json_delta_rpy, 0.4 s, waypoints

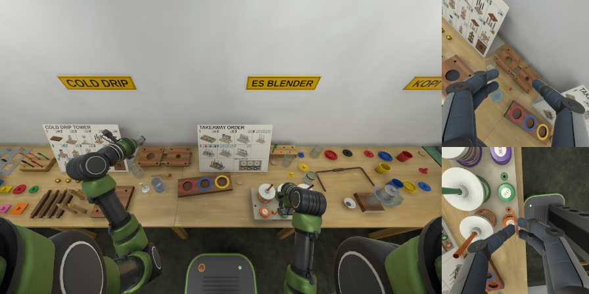R 342 -264 178, -5 0 -100, -100 0 5, 0, tips 0 -7 145, 12 10 146, -12 10 146. L 524 364 364, 63 25 -74, 59 -77 25, 55, tips 0 37 145, 12 -35 147, -12 -35 147. Base. Head 0 52. Camera 106 1 896, 62 0 -78, 0 -100 0

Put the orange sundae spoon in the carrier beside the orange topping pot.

{"right": {"position": {"x": -4.2, "y": 0.7, "z": -5.6}, "rotation": {"roll": -0.1, "pitch": 0.1, "yaw": 0.0}, "thumb": {"thumb_x": 0.0, "thumb_y": 7.8, "thumb_z": -3.5}, "index": {"index_x": 0.0, "index_y": -7.6, "index_z": -2.9}, "middle": {"middle_x": 0.0, "middle_y": -6.8, "middle_z": -2.8}}, "left": {"position": {"x": 0.7, "y": -0.1, "z": -0.3}, "grip": 0.44, "thumb": {"thumb_x": 0.0, "thumb_y": 0.2, "thumb_z": 0.0}, "index": {"index_x": 0.0, "index_y": -0.4, "index_z": 0.0}, "middle": {"middle_x": 0.0, "middle_y": -0.4, "middle_z": 0.0}}}
